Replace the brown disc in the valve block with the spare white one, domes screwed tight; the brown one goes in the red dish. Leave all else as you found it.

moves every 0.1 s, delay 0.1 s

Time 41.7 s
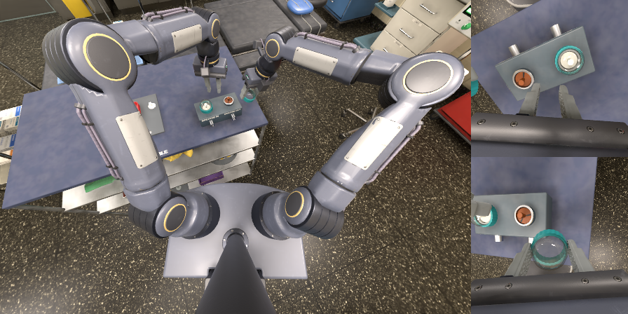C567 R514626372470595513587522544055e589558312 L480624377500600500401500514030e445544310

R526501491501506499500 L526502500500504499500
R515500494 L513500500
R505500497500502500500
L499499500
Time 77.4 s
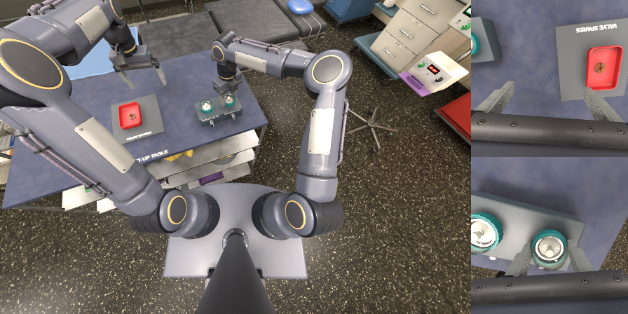C567 R492639378500600500576500565055e554569332 L416613372500600500402500483110e424539294

R501500499500547500500
R501500499500558500500
R501500499500557500500e496494497
R501500499501558500500
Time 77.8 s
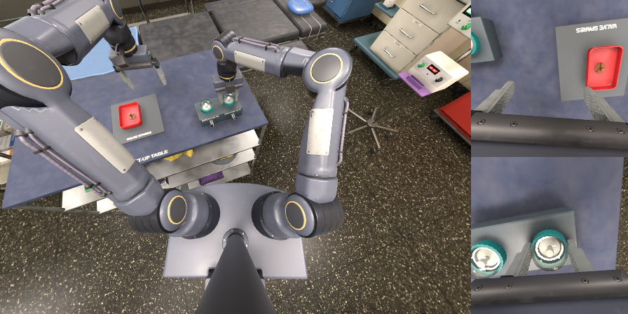C567 R492639378500600500598500518055e553566330 L416613372500600500402500483110e424539295

R501500499501558500500
R500500499500557500500
R500500499500558500500
R500500499501557500500
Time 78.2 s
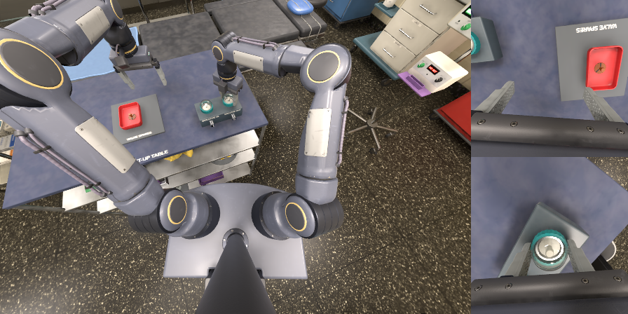C567 R492639378500600500579500438055e550563328 L416613372500600500402500483110e424539295

R500500499500557500500
R500500499500558500500
R500500499501558500500
R500500499501559500500e492495495
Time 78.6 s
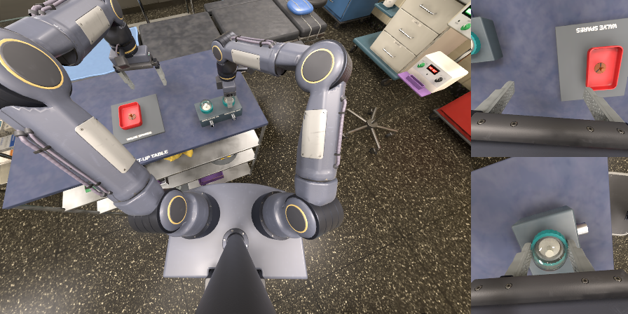C567 R492640378500600500508500400055e546559326 L416613372500600500402500483110e424539295

R500500499500558500500
R500500499501558500500
R500500499501557500500
R500500499500557500500
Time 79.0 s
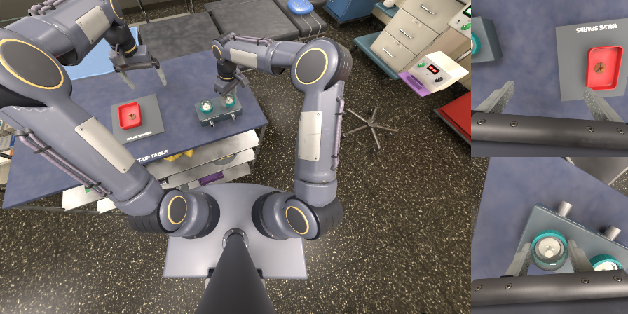C567 R492639378500600500431500428055e543557323 L416613372500600500402500483110e424539295

R500500499500558500500
R500500499500557500500
R501500499500557500500
R501500499500557500500
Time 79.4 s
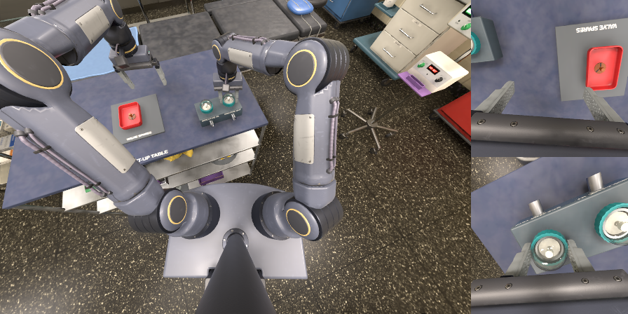C567 R492640378500600500400500503055e538554320 L416613372500600500402500483110e424539295

R501500499500558500500
R501500499500558500500
R501500499500557500500
R501500499500557500500
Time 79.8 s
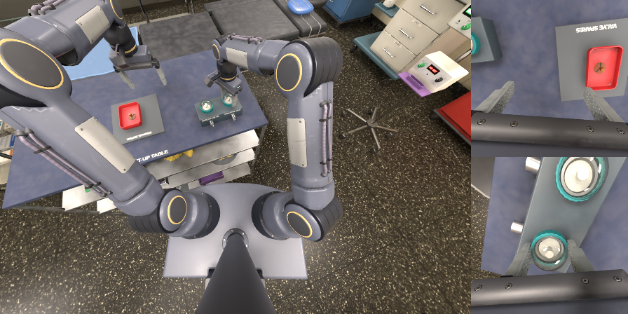C567 R492640378500600500435500576055e532552316 L417613372500600500402500483110e424539295

R501500499500557499500
R501500499500557500500
R501500499500557500500e488501496
R501500499500559500500
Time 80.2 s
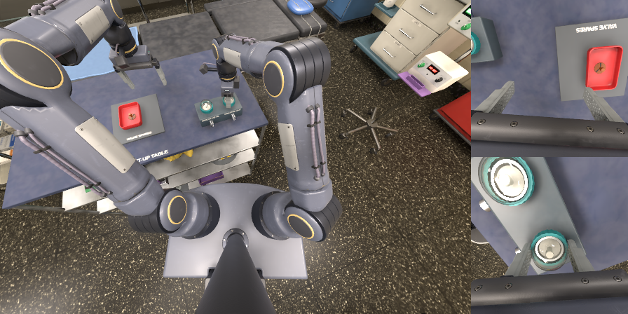C567 R492640378500600500512500599055e526551313 L417613372500600500402500483110e424539295

R501500499500556500500
R501500499500542500500
R501500499500525500500
R501499499500512500500e492502498
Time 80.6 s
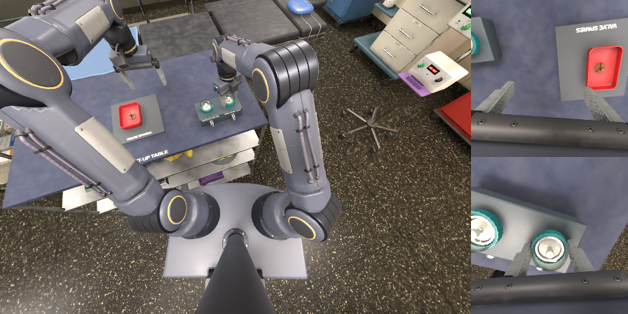C567 R492640378500600500576500565056e521551311 L417613372500600500402500483110e424539295

R501499499500505500500
hold
hold
R501499499500508500500e494502498
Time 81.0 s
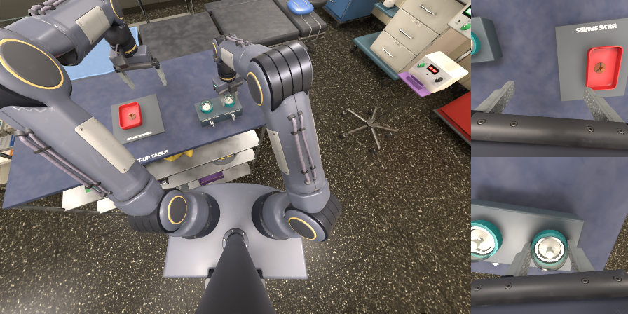C567 R492640378500600500582500557055e519552310 L417613372500600500402500483110e424539295

R501499499500513500500
R501499499500511500500e490503497
hold
hold
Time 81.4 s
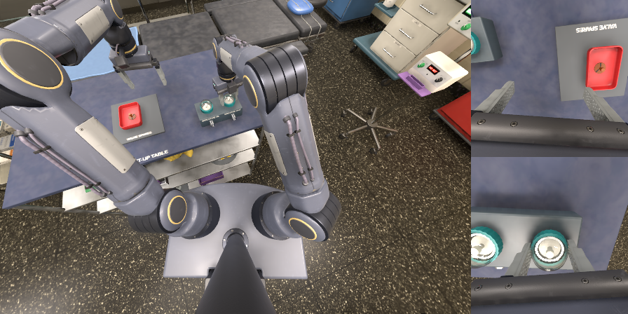C567 R492640378500600500588500548055e517552309 L417613372500600500402500483110e424539295

hold
R501499499501502500523
hold
hold
R501499499500502500500
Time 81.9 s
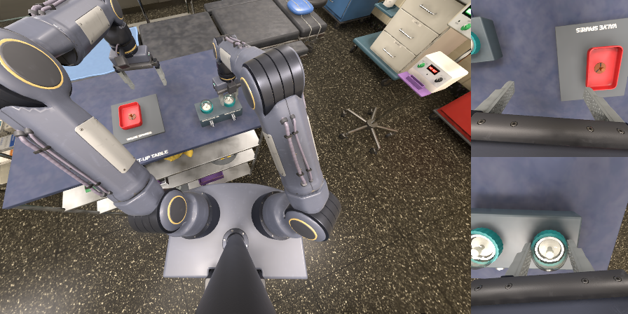C567 R492640378500600500588500547054e516552309 L417613372500600500402500483110e424539295

hold
hold
R501491499500499500500
R501477498500495500500e497497493
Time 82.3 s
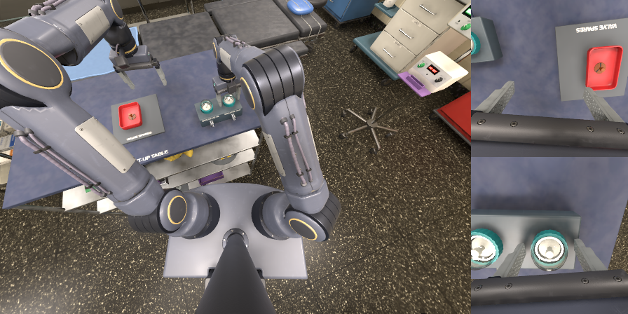C567 R492640378500600500589500546077e516552309 L417613372500600500402500483110e424539295

R503462495500491500533e501490488
R508454489500489500500
R515452481500489500500
R522458472500491500500
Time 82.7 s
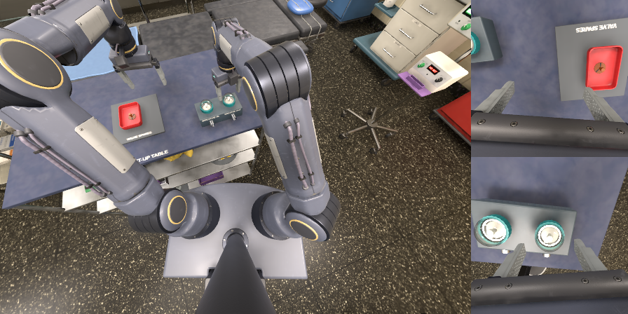C567 R493626376500600500583500555081e518548304 L417613372500600500402500483110e425539295

R523467470500493500500
R520474474500495500500
R514484483
R506493493500499500500
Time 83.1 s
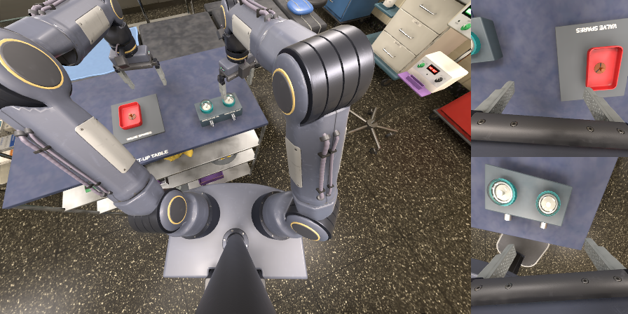C567 R501612365500600500577500564110e527537292 L416613372500600500402500483110e424539295

R502498498
hold
hold
hold
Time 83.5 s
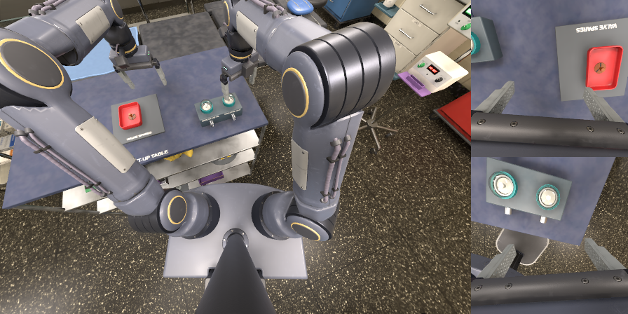C567 R503610364500600500576500565110e529536291 L417613372500600500402500483110e424539295

hold
hold
hold
hold
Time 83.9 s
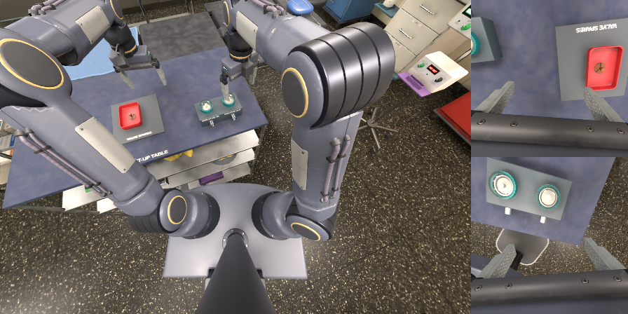C567 R503610364500600500576500565110e529536291 L417613372500600500402500483110e424539295

hold
hold
hold
hold
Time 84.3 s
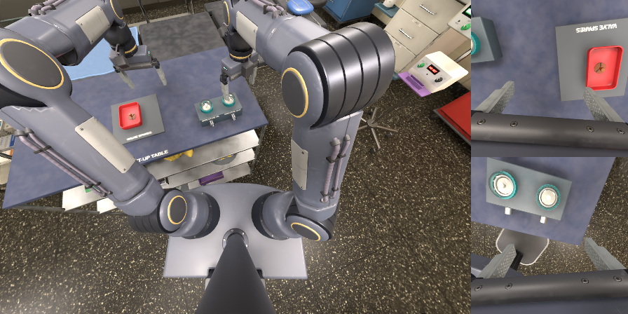C567 R503610364500600500576500565110e529536291 L417613372500600500402500483110e424539295

done
